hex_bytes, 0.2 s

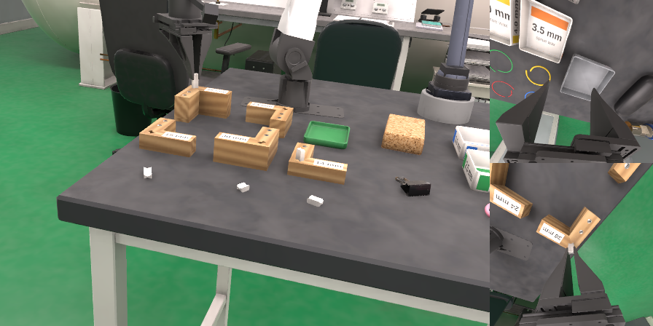R -71 216 873, 2 100 1, -86 3 -52, 9. L 658 178 530, -2 100 -2, 100 1 -9, 75. Camera 287, 3 40 92, 100 -8 0

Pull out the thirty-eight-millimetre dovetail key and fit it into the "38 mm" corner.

8037F986D7AE7E17F9EDF800800800800800800000
